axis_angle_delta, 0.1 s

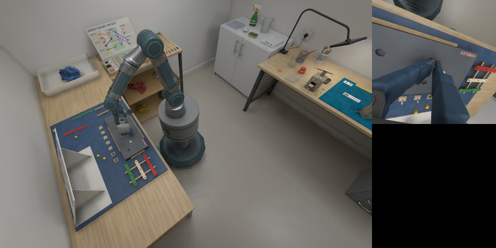R 413 51 899, 1 30 -95, 0 95 30, 4. Base. Camera 399 710 1778, -31 -47 -83, -82 58 -2

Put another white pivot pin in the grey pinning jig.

position: -0.1 0.0 -0.1; rotation: -0.62 0.76 0.20 0.2; gripper: 0.0
